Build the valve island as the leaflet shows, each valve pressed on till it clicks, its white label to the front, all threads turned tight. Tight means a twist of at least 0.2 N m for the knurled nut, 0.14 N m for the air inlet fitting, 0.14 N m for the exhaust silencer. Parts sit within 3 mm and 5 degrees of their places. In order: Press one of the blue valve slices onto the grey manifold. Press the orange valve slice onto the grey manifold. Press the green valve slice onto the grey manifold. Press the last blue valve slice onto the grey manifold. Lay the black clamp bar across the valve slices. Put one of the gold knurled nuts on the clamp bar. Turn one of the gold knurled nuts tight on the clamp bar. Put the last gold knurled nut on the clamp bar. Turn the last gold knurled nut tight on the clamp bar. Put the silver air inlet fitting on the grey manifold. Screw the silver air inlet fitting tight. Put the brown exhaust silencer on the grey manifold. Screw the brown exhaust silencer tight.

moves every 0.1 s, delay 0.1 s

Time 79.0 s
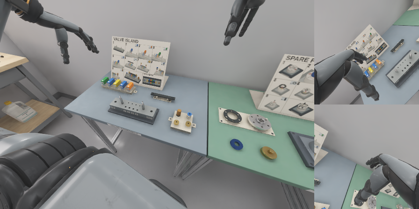C547 R561525352500600500552500586096t517487622i529606624m506607625r482607621e591514261 L427541355500600500448500414096t517513622i529394623m506393625r482393621e382555279

hold
R500499500 L500498500
R500495500e500495500 L500495500e500495500
R500490500e500490500 L500490500e500490499
R500485499e501485500 L500486499e500485499
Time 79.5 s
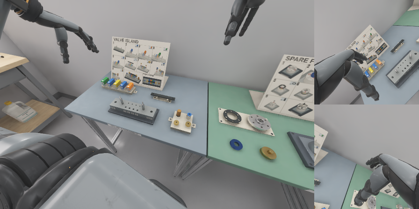C547 R561524352500600500552500586096t517487622i529606624m506607625r482607621e590515261 L427541355500600500448500415096t517513622i529394623m506393625r482393621e382556279

R500481499e501481500 L500481499e500481500
R500477499e500477500 L500477499e500477500
R500474500e498476500 L500473500e500475502
R500473500e497476500 L500473500e501476503
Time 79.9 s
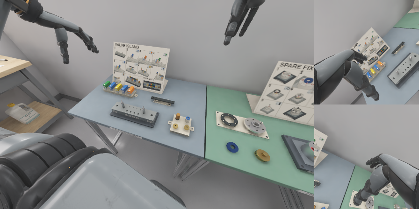C547 R561524352500600500552500586096t517487622i529606624m506607625r482607621e591515261 L426540355500600500448500415096t517513622i529394623m506393625r482393621e382556279

R500476500e498478500 L500476500e500478502
R500480500e500480500 L500480500e500480500
R500481500e501480500 L501480500e500480500
R500479500e501479500 L501479500e500479500
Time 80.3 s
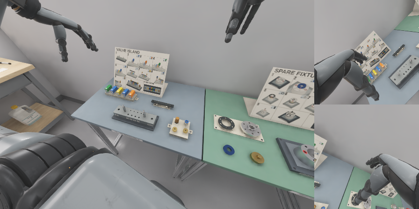C547 R561523352500600500552500586096t517487622i529606624m506607625r482607621e590514261 L426539355500600500448500414096t517513622i529394623m506393625r482393621e382555280

R501478500e500478500 L500478499e500478500
R500479499e500479500 L500480499e500479499
R500479499e500479500 L500479500e500479500
R500480500e500479500 L500479500e500479500
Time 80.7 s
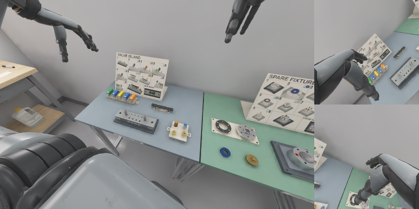C547 R561523352500600500552500586096t517487622i529606624m506607625r482607621e590514261 L427539355500600500448500415096t517513622i529394623m506393625r482393621e382556280

R500479500e500479500 L500479500e500479500
R500480500e500480500 L500480500e500480500
R500479500e500480500 L500479500e500480500
R500479500e500479500 L500479500e500480500
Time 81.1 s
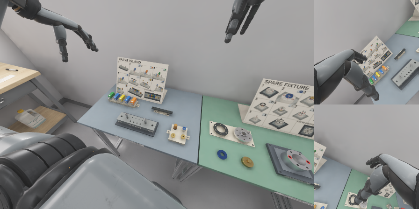C547 R561523352500600500552500586096t517487622i529606624m506607625r482607621e590514261 L426539355500600500448500415096t517513622i529394623m506393625r482393621e382555280

R500479499e501479500 L500479500e500479500
R500479499e501479500 L500479499e500479499
R501478500e500478500 L501478499e500478499
R501478500e500478500 L501478500e500478500
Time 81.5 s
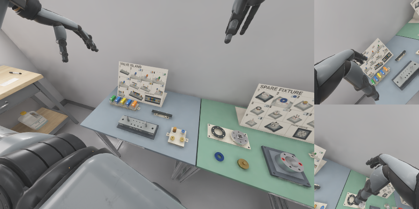C547 R561523352500600500552500586096t517487622i529606624m506607625r482607621e590515261 L426539355500600500448500415096t517513622i529394623m506393625r482393621e382556280

R500478500e500478500 L500478500e500478500
R500478500e500478500 L500478500e500479500
R500481500e501479500 L500481500e500480498
R500485500e503482500 L500485500e499482497
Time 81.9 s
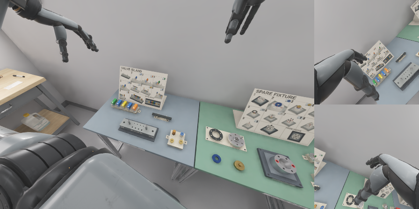C547 R561523352500600500552500586096t517487622i529606624m506607625r482607621e590514261 L427539355500600500448500415096t517513622i529394623m506393625r482393621e382556280

R500490499e502488500 L500490499e499488497
Re501495500 L500495499
R500499500
hold
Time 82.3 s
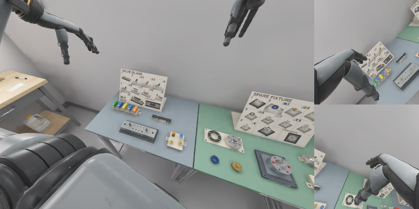C547 R561525352500600500552500586096t517487622i529606624m506607625r482607621e591514262 L427541355500600500448500415096t517513622i529394623m506393625r482393621e382556279

hold
hold
hold
B500500498
B499500492
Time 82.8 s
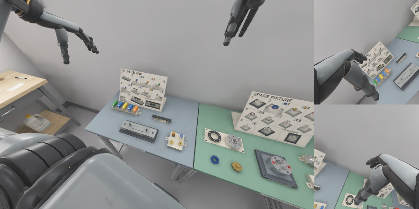C547 R561525352500600500552500586096t517487622i529606623m506607625r482607621e591514261 L427541355500600500448500415096t517513622i529394623m506393625r482393621e382555279

B498500483
B497500473
R502499498 L502499500 B496500466
R503499498 B496500459
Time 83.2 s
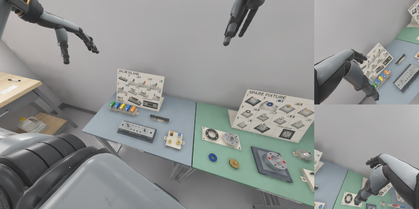C547 R561525352500600500552500586096t517487622i529606623m506607625r482607621e591514261 L427541355500600500448500415096t517513622i529394623m506393625r482393621e383555279

B495500453
B494500447
L501500500 B493500441
B493500435
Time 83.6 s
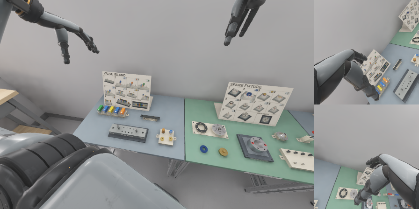C547 R561525352500600500552500586096t517487622i529606623m506607625r482607621e591514261 L427541355500600500448500415096t517513622i529394623m506393625r482393621e382555279

R501500499 B492501430
R502500499 B491501425
B491501421
L501499499 B491501419
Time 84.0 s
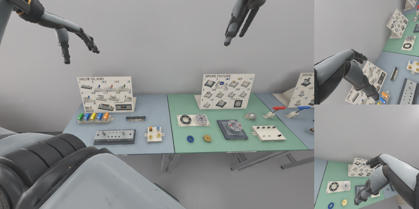C547 R561525352500600500552500586096t517487622i529606623m506607625r482607621e591514261 L427541355500600500448500415096t517513622i529394623m506393625r482393621e382555279

B491501417
B490501415
R500499499 B490501414
B491501415
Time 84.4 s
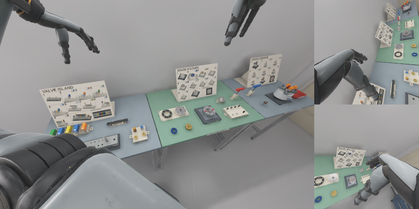C547 R561525352500600500552500586096t517487622i529606623m506607625r482607621e591514261 L427541355500600500448500415096t517513622i529394623m506393625r482393621e382555279

B491501416
B491501417
B491501419
B491501423
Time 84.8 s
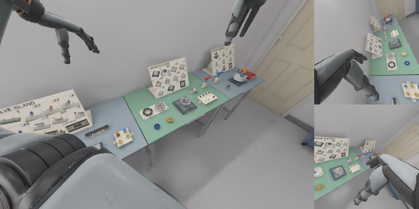C547 R561525352500600500552500586096t517487622i529606624m506607625r482607621e591514261 L427541355500600500448500415096t517513622i529394623m506393625r482393621e382555279

B491501427
B492501432
B493501437
R499500500 L499500500 B494501442
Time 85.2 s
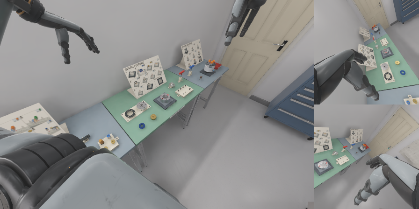C547 R561525352500600500552500586096t517487622i529606624m506607625r482607621e591514261 L427541355500600500448500415096t517513622i529394623m506393625r482393621e382555280

B495501448
R499500501 L499500500 B495501455
B496501462
B497501469
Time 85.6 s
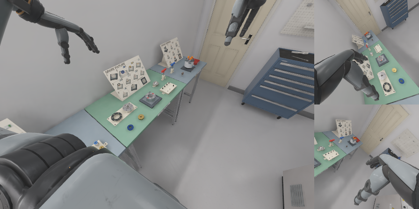C547 R561525352500600500552500586096t517487622i529606623m506607625r482607621e591514261 L427541355500600500448500415096t517513622i529394623m506393625r482393621e382555279

R498500500 L498500499 B497500477
B498500485
R498500500 B499500493
L499500500 B497500499
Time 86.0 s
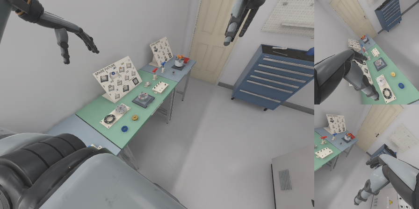C547 R561525352500600500552500586096t517487622i529606624m506607625r482607621e591514262 L427541355500600500448500415096t517513622i529394623m506393625r482393621e382555279

B490500502
B480500505
B470500509
B461500513
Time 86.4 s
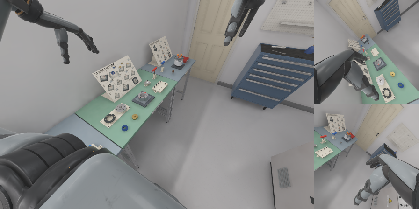C547 R561525352500600500552500586096t517487622i529606623m506607625r482607621e590514260 L426541355500600500448500415096t517513622i529394623m506393625r482393621e381555278

B453499515
B445499516
B440499516
B436499515
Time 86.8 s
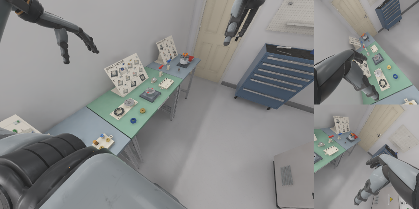C547 R561525352500600500551500586096t517487622i529606623m506607625r482607621e591514261 L427541355500600500448500414096t517513622i529394623m506393625r482393621e382555279

B433499516
B430499517
B430499517
B431499517
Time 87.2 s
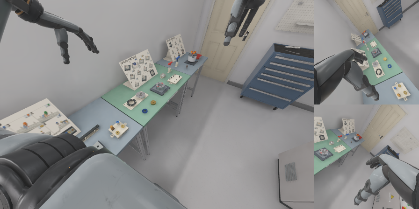C547 R561525352500600500552500586096t517487622i529606623m506607625r482607621e591514261 L427541355500600500448500415096t517513622i529394623m506393625r482393621e382555279

B434499516
B438499515
B443499513
B449499511
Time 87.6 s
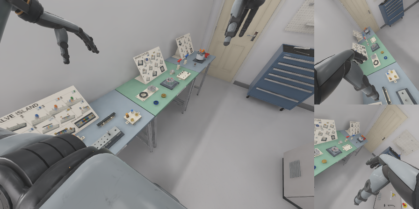C547 R561524352500600500552499586096t517487622i529606623m506607625r482607621e591514262 L427541355500600500448500415096t517513622i529394623m506393625r482393621e383555280

B457499509
B466499507
B475499504
B485499501
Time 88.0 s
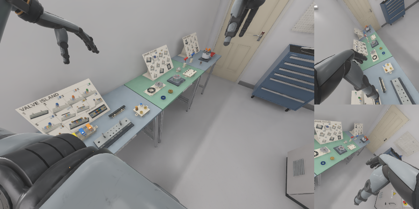C547 R561524352500600501552499586096t517487622i529606623m506607625r482607621e592514262 L427541355500600500448501415096t517513622i529394623m506393625r482393621e383556280

B494500500
B499500503
B501500510
B501500519
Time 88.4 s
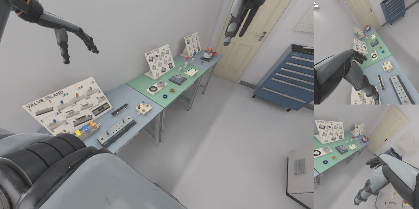C547 R561525352500600500552500586096t517487622i529606623m506607625r482607621e591514262 L427541355500600500448500415096t517513622i529394623m506393625r482393621e382555279

B500500528
R496498499 L496500497 B500500536
R496498499 L496500498 B500500543
R498500500 B500500549
